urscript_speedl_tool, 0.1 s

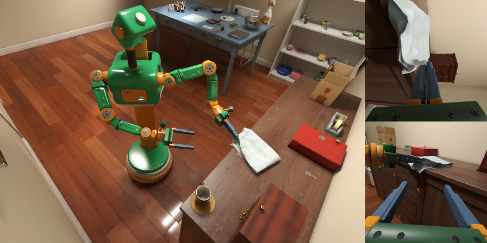R 80 724 563, 99 11 -6, -6 0 -100, 80. L 305 716 594, 46 15 -87, 9 -99 -12, 2. Camera 1554, 3 72 69, 100 -5 0

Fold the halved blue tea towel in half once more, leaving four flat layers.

speedl(in_tool([0.000, 0.000, 0.000, 0.00, 0.00, 0.00]), a=5) # right
rq_move(0) # right
speedl(in_tool([0.000, 0.000, 0.000, 0.00, 0.00, 0.00]), a=5) # left
rq_move(255) # left
